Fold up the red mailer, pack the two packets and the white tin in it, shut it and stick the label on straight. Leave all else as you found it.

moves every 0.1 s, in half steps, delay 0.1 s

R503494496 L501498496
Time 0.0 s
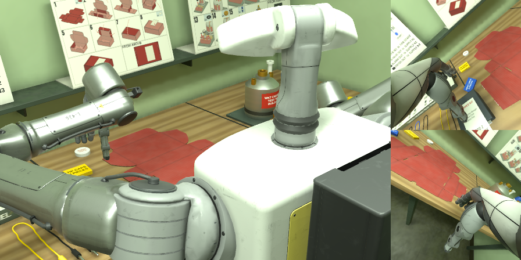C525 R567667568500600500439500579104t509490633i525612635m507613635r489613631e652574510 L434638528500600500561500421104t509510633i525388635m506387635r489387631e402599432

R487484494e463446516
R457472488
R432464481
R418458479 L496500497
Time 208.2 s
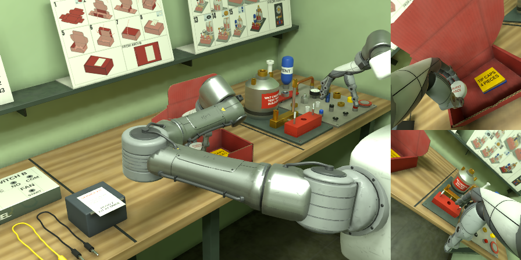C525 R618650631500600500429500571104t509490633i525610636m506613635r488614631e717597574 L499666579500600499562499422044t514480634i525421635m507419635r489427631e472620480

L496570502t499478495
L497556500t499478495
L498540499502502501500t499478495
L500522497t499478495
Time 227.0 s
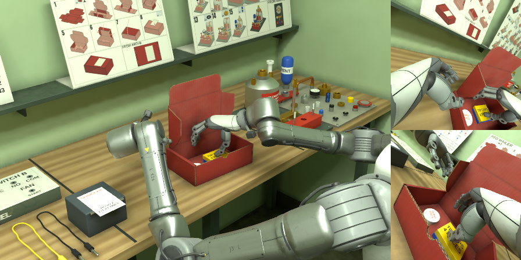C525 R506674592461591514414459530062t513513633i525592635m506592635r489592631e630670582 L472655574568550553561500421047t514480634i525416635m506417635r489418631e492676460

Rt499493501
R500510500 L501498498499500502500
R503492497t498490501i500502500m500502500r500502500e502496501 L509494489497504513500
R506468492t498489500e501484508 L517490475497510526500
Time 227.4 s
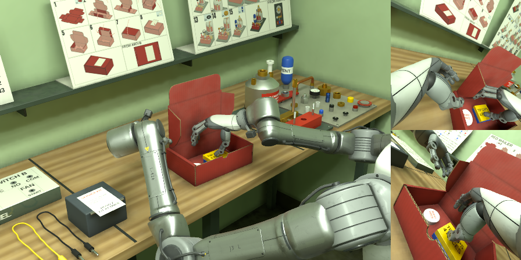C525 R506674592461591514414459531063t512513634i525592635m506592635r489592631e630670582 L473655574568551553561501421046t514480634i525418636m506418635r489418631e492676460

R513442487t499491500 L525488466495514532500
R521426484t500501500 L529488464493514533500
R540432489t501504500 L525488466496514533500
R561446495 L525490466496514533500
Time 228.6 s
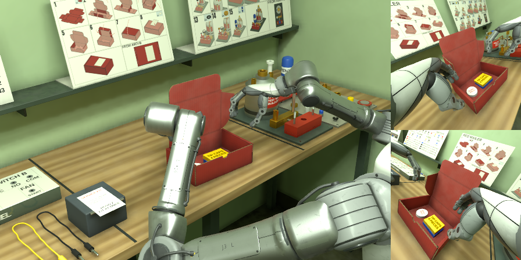C525 R536652601459591491418468548052t513516634i525585635m506583635r489585631e653661592 L489652558525591532525526407058t513486634i525412636m506412635r489411631e484668448

R545498568452512502500t500507500i500497500m500497500 L565502553512506530500r500497500
R543498568452512502500t500499500i500499500m501500500 L572504564512506530500
R534500569452512502500t500500501 L570508570512504530500
R524502569455512502500t500499500m500501500 L556516571510504526500
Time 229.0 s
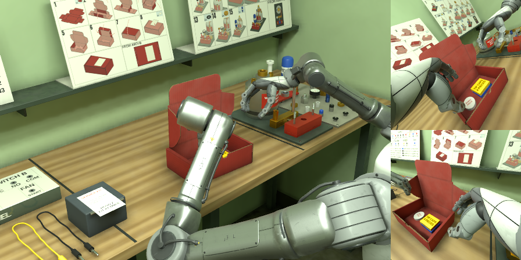C525 R545652615455581462423487563046t513520634i525581635m507581635r489583631e660660593 L503652571505592538514537408067t512490634i525408636m506408635r489407631e488669458

R504504565464512507500 L521530566507504516500
R484506561474514513500 L486546555
R462508559480516515500 L473556540
R446510560483518517500 L477562525
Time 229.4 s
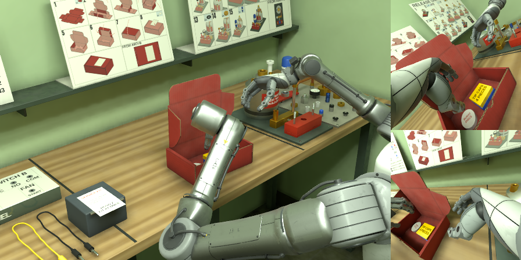C525 R544653629446565446430500571046t514520634i525581635m506582635r489583631e657659593 L505660585496591541508542409067t512490634i525408636m506408635r489407631e493672468

R439510559485518519500 L482560516
R441512557486518517500 L486556511
R460506537493512512500 L491544508
R486502511 L495534503
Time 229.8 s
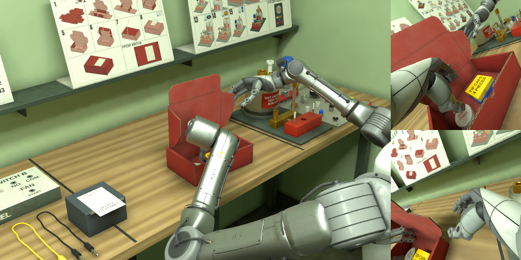C525 R531655642433550446438501578046t514520634i525581635m506582635r489583631e644659591 L502673589497591542508542409067t512490634i525408636m506408635r489407631e497678467

L499526502
L500524500
L500516500
R498500499500502500500 Lt500502500
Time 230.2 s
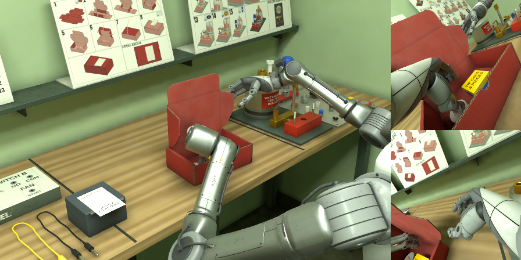C525 R531654642431550447439500579046t514520634i525581635m506582635r489583631e642659591 L501678589496591542508542410064t512488634i525408636m506408635r489407631e498681466

L499512502t499504500
R498500499 Lt499505500
Lt499506500
Lt499507500
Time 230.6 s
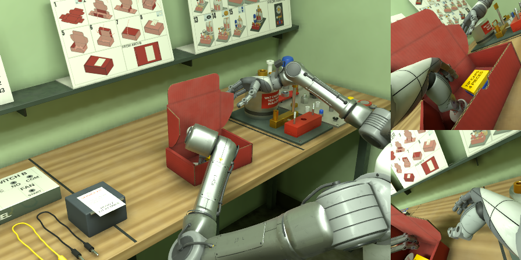C525 R531655643431550448440500580046t514520634i525581635m506582635r489583631e642659591 L501678590496591542508542409063t512487634i525408636m506408635r489407631e498680466

Lt499508501
R500498500
Lt498510500
Lr500499500
R498498499 Lt498511499
Lt498512500
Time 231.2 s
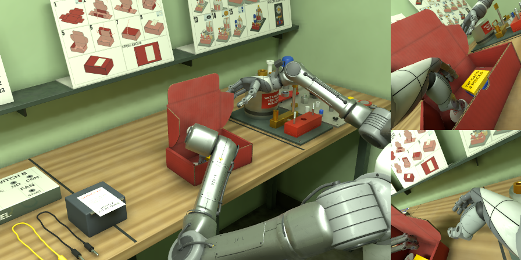C525 R530655643431550448440500580046t514520634i525581635m506582635r489583631e642659591 L501678590496591542508542410063t512487634i525408636m506408635r489407631e498680467

Lt498512500
Lt498513500r500498499
Lt498514499
hold
Lt498515499
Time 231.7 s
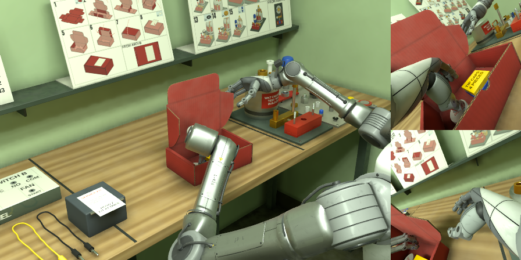C525 R530654643431550448440500580046t514520634i525581635m506582635r489583631e642659591 L501678590496591542508542410064t512488634i525408636m506408635r489407631e498680467

R493500497 Lr499498500
R472498493 Lt498516498
R455498486 Lr499497501
R455500473 Lt498516498
R469498462e491506495
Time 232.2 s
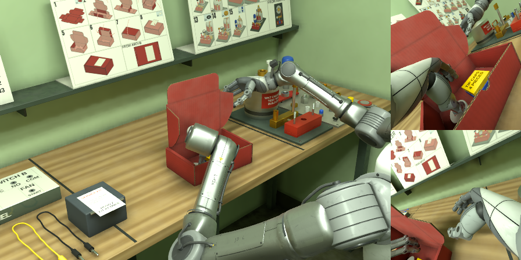C525 R525655642431550447439500580046t514520634i525581635m506582635r489583631e637658590 L501678590496591542508542410066t512490633i525408636m506408635r488407631e498680467

R496500458
R515500456500502500500 Lt498513499r500499500
R516500446 Lt498512499
R506500438 Lt498510499
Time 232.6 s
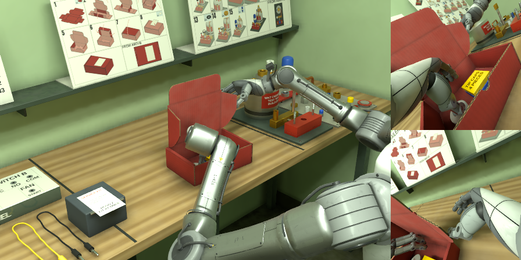C525 R523655634431550448440500580045t514520634i525581635m506582635r489583631e640662589 L501677590496591542508542410068t512492633i525408636m506408635r489407632e498680467

R494500441 Lt499509499
R482500449t500500501i500497500m500497500r500498500 Lt499508499
R474500459t500501500i500498500m500498500r500497500 Lt499506499
R475500467t500507499i500495499m500497499r500494500 Lt499505499
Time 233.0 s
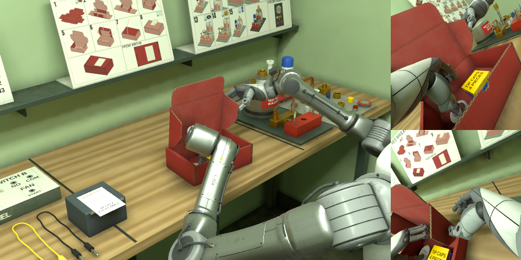C525 R523655622430550449440500580040t514524634i525581635m506581635r489582631e643668587 L501678590496591542508542410068t512492633i525408636m506408635r489408632e498680467

R476500475t501514497i500491499m500495499 Lr499497499
R477500481t501512498r500495500
R477500487t501514496i499491498m500494499 Lt499505500
R478500490t500507498i499495498m500497499r500497500 Lr499499500
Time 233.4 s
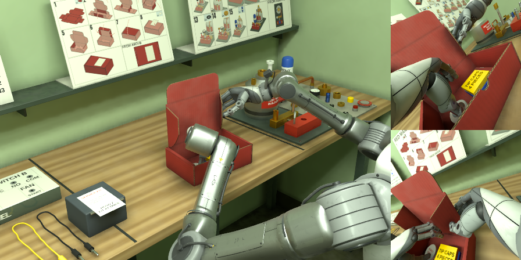C525 R518655617431550448440500580023t516535632i525573635m506576634r489576631e640669586 L501678590496591542508542409068t512491632i525408636m506408635r489406631e498680467

R479500491t499507499i500494499m500496500r500496500 Lt499505500
R482498493t499506499i500494499m500497500 Lt499505500r500500501
R484498495t499506499i500493499m500497500r500497500 Lt499505500
R487498494t499508498i499492498m500496499r500496500 Lt499504500
